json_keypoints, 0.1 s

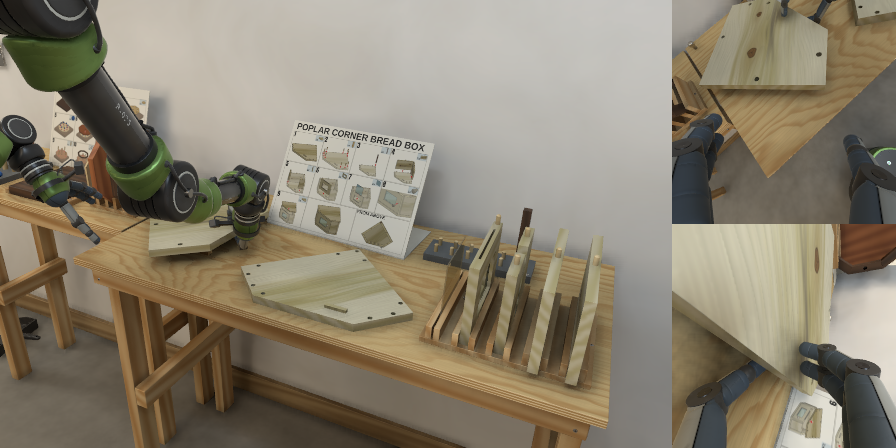R 734 -313 32, 79 34 -51, 47 20 86, 33, tips 0 -25 146, 12 24 146, -12 24 146. L 597 -9 115, 43 -47 -77, -90 -34 -29, 126, tips 0 75 145, 12 -74 147, -12 -74 147. Base. Camera -578 -575 654, 91 0 -42, 1 -100 2
{"right": {"points": [639.8, -353.0, 93.1, 722.1, -317.9, 8.9, 746.9, -307.2, 54.1], "thumb": [0.0, -25.2, 145.6], "index": [11.5, 24.5, 146.2], "middle": [-11.5, 24.5, 146.2]}, "left": {"points": [546.2, 47.0, 207.9, 531.9, -33.9, 94.0, 662.8, 15.2, 136.4], "thumb": [0.0, 75.2, 145.4], "index": [11.5, -74.1, 146.5], "middle": [-11.5, -74.1, 146.5]}, "base": [0.0, 0.0, 0.000]}

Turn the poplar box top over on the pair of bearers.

{"right": {"points": [646.2, -339.3, 92.2, 728.3, -304.2, 7.7, 753.4, -293.4, 53.3], "thumb": [0.0, -25.5, 145.6], "index": [11.5, 24.9, 146.2], "middle": [-11.5, 24.9, 146.2]}, "left": {"points": [546.1, 46.8, 207.8, 531.9, -34.1, 93.8, 662.8, 14.9, 136.3]}}
